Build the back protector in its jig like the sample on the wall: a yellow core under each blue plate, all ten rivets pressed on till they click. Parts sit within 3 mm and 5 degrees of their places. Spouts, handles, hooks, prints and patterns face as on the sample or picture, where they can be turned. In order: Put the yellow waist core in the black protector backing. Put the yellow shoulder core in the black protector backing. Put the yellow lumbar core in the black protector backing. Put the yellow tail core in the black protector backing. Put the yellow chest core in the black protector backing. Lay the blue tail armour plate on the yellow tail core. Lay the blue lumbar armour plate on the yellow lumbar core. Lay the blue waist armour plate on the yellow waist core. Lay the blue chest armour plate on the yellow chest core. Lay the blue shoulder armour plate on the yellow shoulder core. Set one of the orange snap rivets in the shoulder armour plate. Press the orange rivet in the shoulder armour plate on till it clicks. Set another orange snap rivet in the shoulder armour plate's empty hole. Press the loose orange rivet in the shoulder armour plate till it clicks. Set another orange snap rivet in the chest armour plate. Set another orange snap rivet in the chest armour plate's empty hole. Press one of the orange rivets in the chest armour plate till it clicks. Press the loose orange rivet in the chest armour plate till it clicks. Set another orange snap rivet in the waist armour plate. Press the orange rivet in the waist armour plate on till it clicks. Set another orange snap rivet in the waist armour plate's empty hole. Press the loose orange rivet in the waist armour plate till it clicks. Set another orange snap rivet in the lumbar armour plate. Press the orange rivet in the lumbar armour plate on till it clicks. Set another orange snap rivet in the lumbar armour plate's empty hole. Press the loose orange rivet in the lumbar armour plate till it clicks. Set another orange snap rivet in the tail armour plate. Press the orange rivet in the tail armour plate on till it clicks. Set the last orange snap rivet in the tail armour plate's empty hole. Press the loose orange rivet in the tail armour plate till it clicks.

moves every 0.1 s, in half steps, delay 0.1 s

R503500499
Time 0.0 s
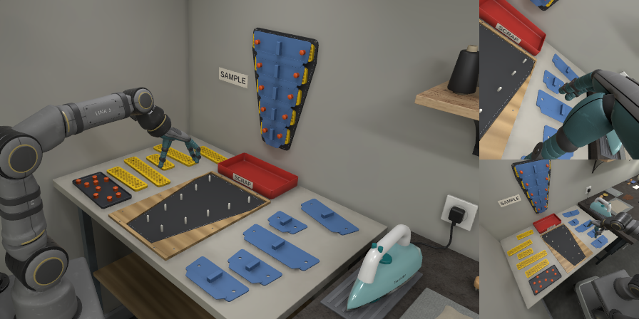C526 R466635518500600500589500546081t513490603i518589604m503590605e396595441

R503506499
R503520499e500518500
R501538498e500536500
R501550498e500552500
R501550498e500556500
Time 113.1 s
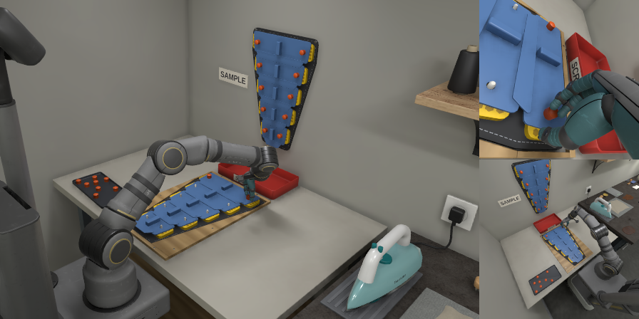C526 R518690569500600501473499596024t512520605i518557605m503556604e460628510

Ri499502501m501503502
hold
Rm501504502
Ri500503502
R504518498t500496500i500508502m500509503
R504496498i501509502m500510503
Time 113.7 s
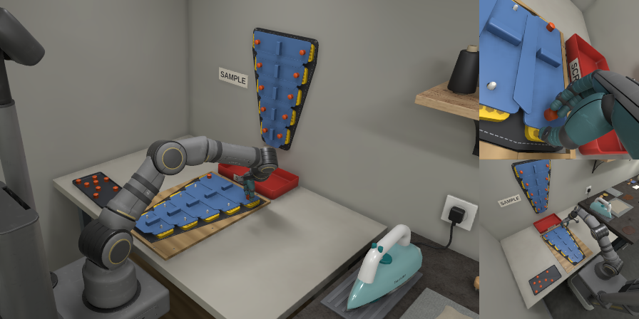C526 R518691569500600502473498596023t512520605i517557604m504556604e460628510

R475482503495496501500i501509502m500510503
R426478514496490500500i501508501m500509502
R375480521498484499500i500501500
R345488521498480499500i500497499m500498499
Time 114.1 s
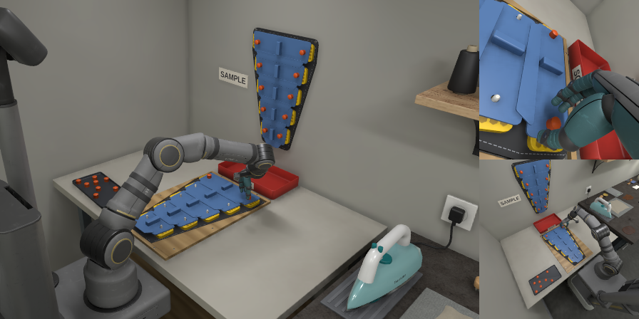C526 R512688570500600500471500596037t512517605i518566606m504566607e457626509

R332494523500478500500i500496499m500495498
R328498523499476502500
R327498524499476502500
R328500523499478502500
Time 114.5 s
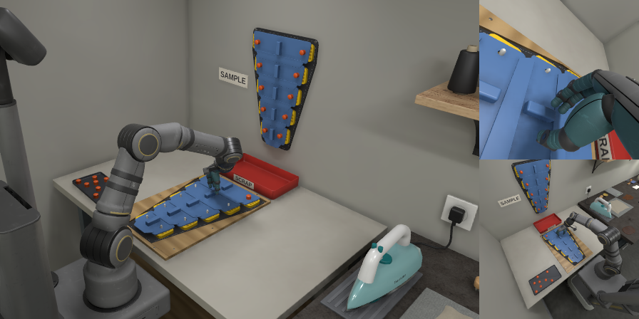C526 R485687574500600500459500591033t512517605i518562605m504563605e444615503

R330500524499478502500
R330500524500478500500
R330500524500478500500
R328498523500478500500
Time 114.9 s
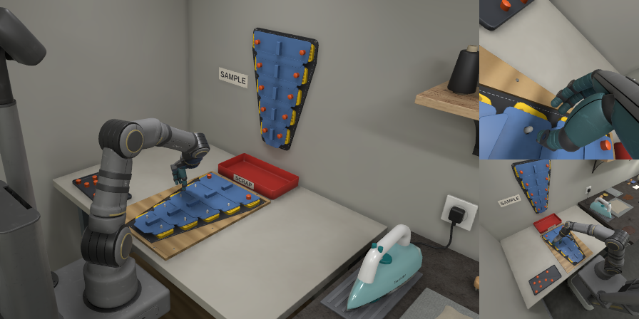C526 R456687578500600500448500585033t512516605i518562605m504562605e435610497

R328498523499478502500e461494491
R330498524499478502500
R331502525499478502500
R332504523502478501500
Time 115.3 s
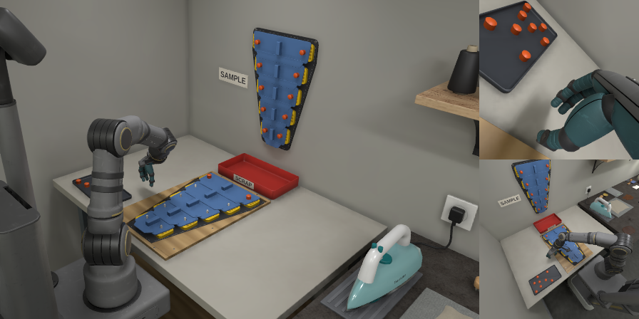C526 R427687582501600499437501578033t512516605i518562605m504562605e428609494

R353514519502480501500
R387528514502484501500
R429532509
R466522505
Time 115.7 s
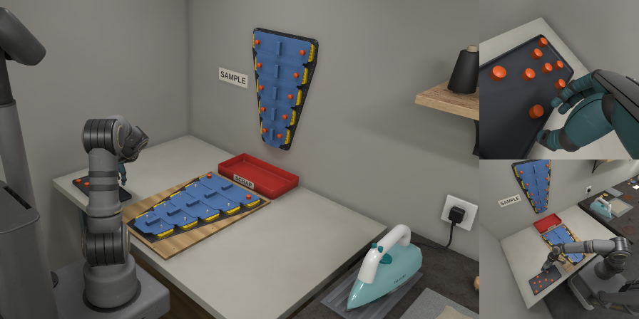C526 R404690585501600500429501571033t512516605i518562605m504562605e424610497

hold
R500502500
hold
hold
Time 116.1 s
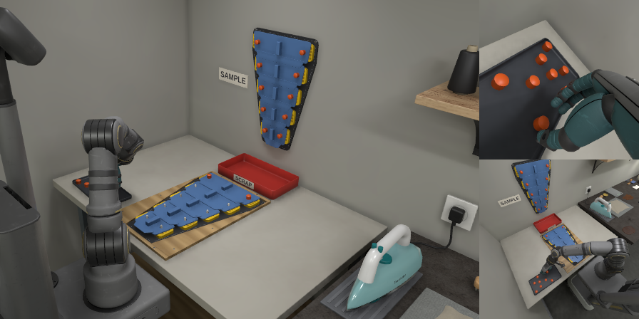C526 R401692586500600500429500570033t512516605i518562605m504562605e422611499

hold
hold
R505498499
hold
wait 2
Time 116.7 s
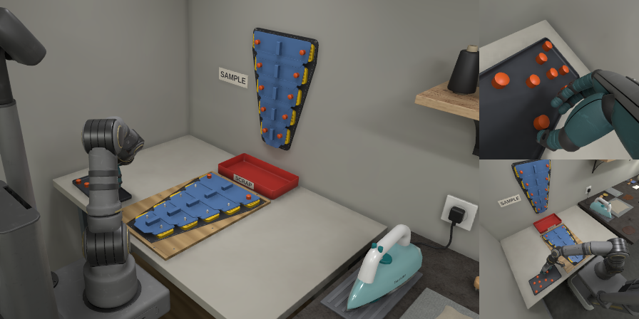C526 R401692586500600500429500570033t512516605i518562605m504562605e423611499

hold
R502516501t500505500i500495500m500495500
R500532500
R500534500t500505500i500495500
R500524500499498502500t500505500i500495500m500495500
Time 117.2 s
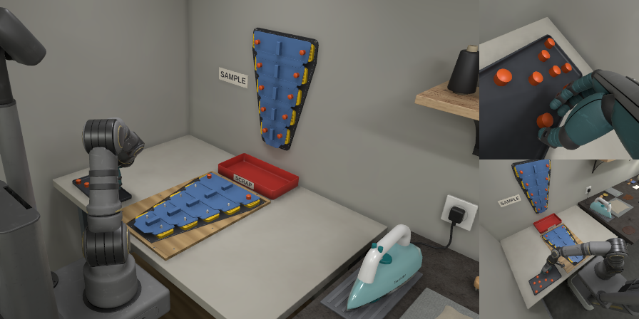C526 R401695586500600500429500570025t512520605i518558605m504558605e423611500

Rt500505500i500495500
Rt500505500i500495500m500495500
R503498499500500500500t500505500i500495500m500495500
R503498499t500505500i500495500m500495500
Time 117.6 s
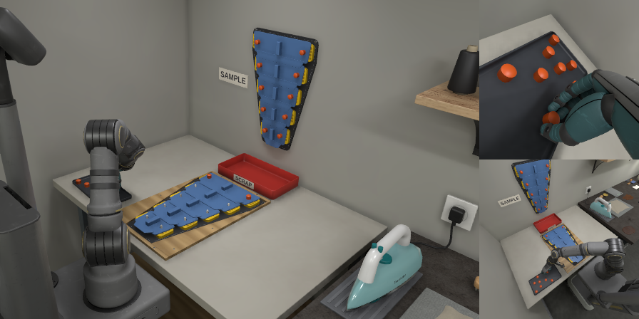C526 R401698586500600499428500570015t512525605i518552606m504553605e423612502

R503496499t500501500i500499500m500495500
R503490499t500503499i500497499m499500500
R503474499t501508498i499495498m500499499
R510454499500502500500t501512497i499493498
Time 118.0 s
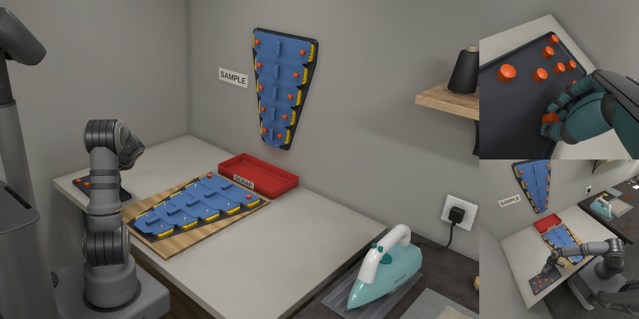C526 R401697586500600499428500570012t512526605i518550606m503550606e423612502

R543440502500508500500t501510497i499494498m500498499
R580436506500518500500t501507498i500496499
R623450509500526500500t501506498
R648470510500532500500
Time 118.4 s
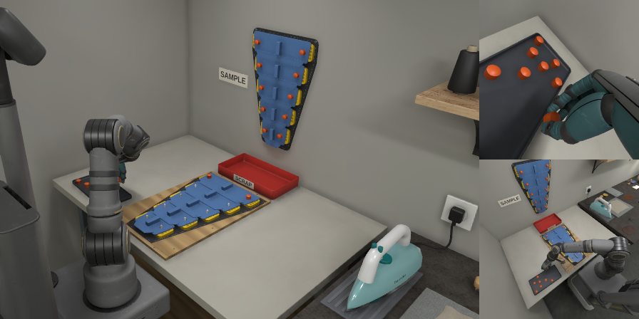C526 R409688587500600500432500574010t512528605i518550606m503551605e424610498

R662488511500534500500
R666496511500536500500
R668500512500536500500e522512525
R666500511500536500500
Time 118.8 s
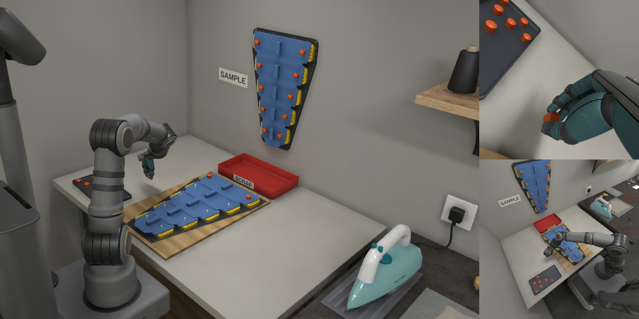C526 R435685588500600500448500585010t512528604i518550606m503551605e428610498

R663500512500534500500
R657500510501534498500t501507498i499495498
R632506509501528498500t501508498i499494498m500497499
R599510506501522498500
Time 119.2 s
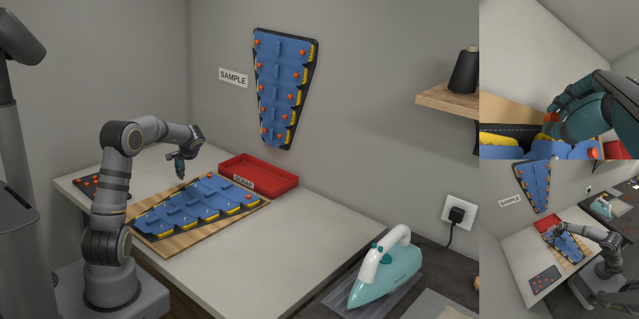C526 R461685590499600500466500594010t512528604i518550605m503551605e433613503

R556510503
R528506500
Rt501506499i500496499
hold
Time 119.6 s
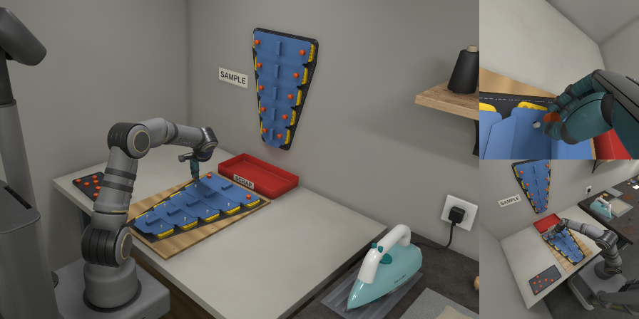C526 R471687591500600500473500596010t512527605i518550605m503550605e437616507

Rm501498499
Rt500507498
hold
hold
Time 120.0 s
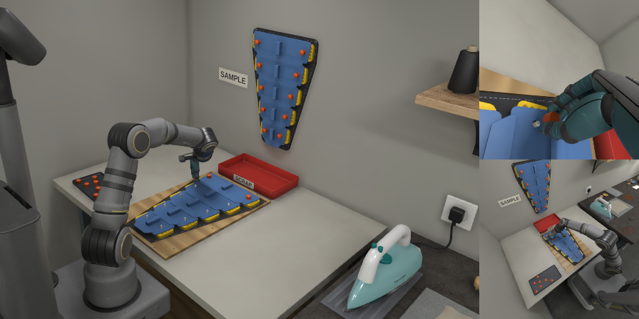C526 R471687591500600500473500596011t512527605i518550606m504551605e437616507

R498498499
hold
hold
hold
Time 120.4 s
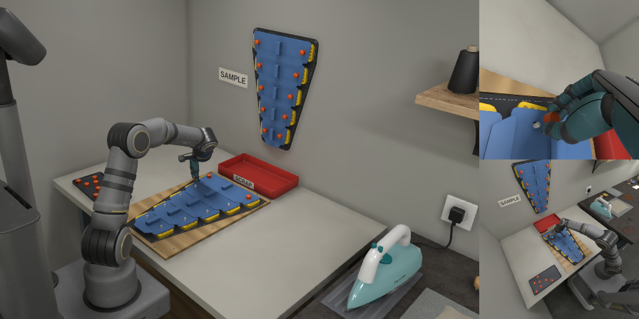C526 R471687591500600500473500596011t512527605i518550606m504551605e437616507

hold
R501514498
R501526498
R501532498
R501526498
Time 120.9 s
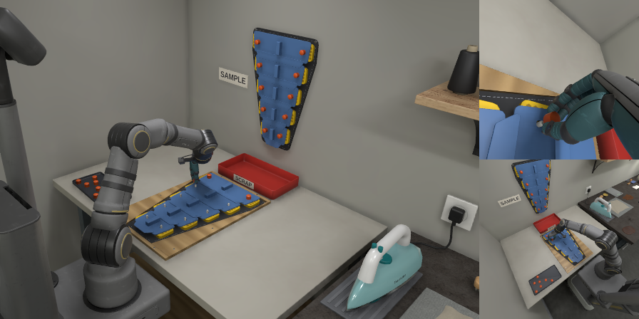C526 R471689591500600500473500596011t512527605i518550606m504551605e437616507

R501518498
R501512498
Rt502506499
hold
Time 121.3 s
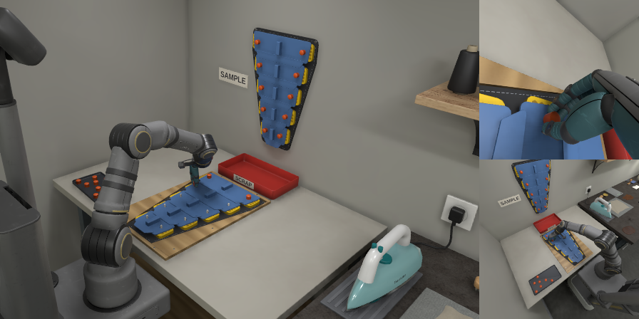C526 R471693591500600500473500596011t512527605i518550606m504551605e437617508

hold
hold
R501504498t500503499i500498499m500499499
R501506498t499500500i500499500m500500501
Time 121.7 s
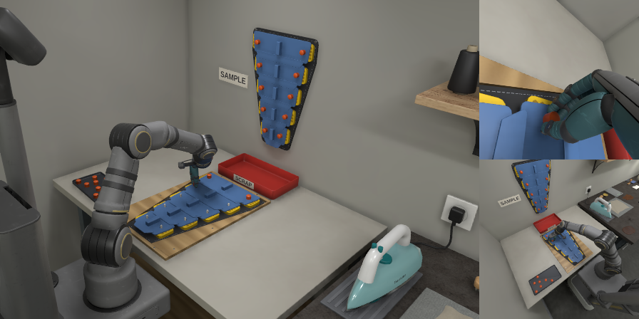C526 R471693591500600500473500596011t513527605i518550606m504551605e437617508

Rt500499500i500501500m500501500
R502500501t500498500i500502500m500502500
R503486499t500498500i500503500m500503500
R502474497t500497500i500503500m500503500
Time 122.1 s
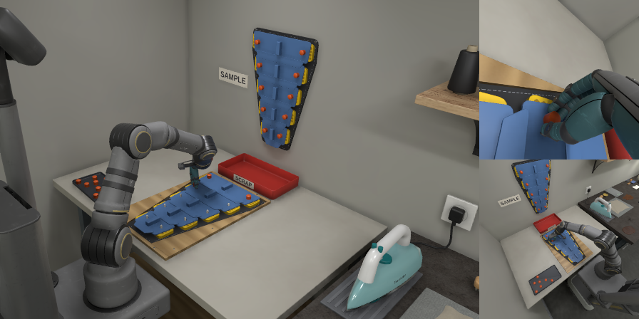C526 R471694591500600500473500596014t512525605i518552606m504552605e438617508

R504468486t500494500i500506500m500506500
R506474478t501496500m500504500
R508488475t501497499
R506502478
